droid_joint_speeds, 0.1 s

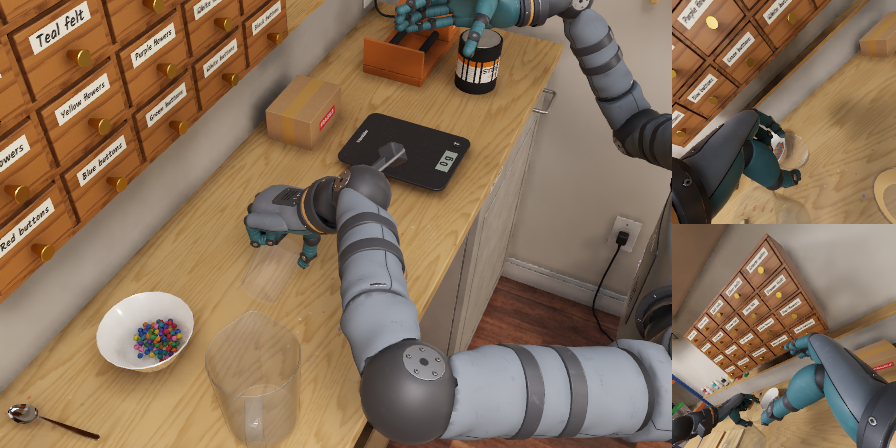R joints 30 48 17 112 -90 64 -120, 470 -217 372, 26 95 -19, 96 -23 14, 96, tips 15 -12 123, 21 106 124, 4 106 125, -13 107 122, -28 104 102. L joints 109 40 -104 103 -118 60 -115, 549 99 194, 17 -2 -99, -97 15 -17, 38, tips 15 -10 125, 15 -82 126, 6 -45 63, -10 -43 56, -22 -42 50. Torso joints 738. Camera 179 647 883, 33 -63 -70, -89 -45 -1

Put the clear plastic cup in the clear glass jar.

[0.00, 0.00, 0.00, 0.00, 0.00, 0.00, 0.00, 0.00, 0.000, 0.000, 0.000, 0.000, 0.000, 0.000, 0.000, 0.000, 0.000, 0.000, 0.000, 0.000, 0.000, 0.000, 0.000, -0.16, 0.52, 0.28, 0.42, 0.45, -0.41, 0.22, 0.76, 0.000, 0.000, 0.000, 0.000, 0.000, 0.000, 0.000, 0.000, 0.000, 0.000, 0.000, 0.000, 0.000, 0.000, 0.000, 0.000]
